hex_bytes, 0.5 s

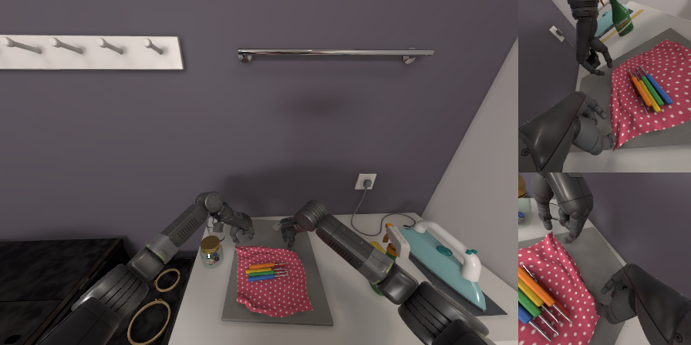R 109 540 477, 2 100 -7, -32 7 94, 9, tips 15 30 124, 15 64 126, 6 43 74, -10 40 66, -21 39 59. L -63 541 489, 0 100 0, -96 0 -28, 18, tips 15 -24 124, 15 -70 125, 6 -44 74, -10 -40 66, -22 -39 60. Base. Camera 821, 0 45 89, 100 0 0

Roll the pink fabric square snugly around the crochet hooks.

8018278268027F365CD388007AF8008038427F8800800800800800800800800800800800800800800800C5E8008288008027E0801800800800800800800800800800800800800
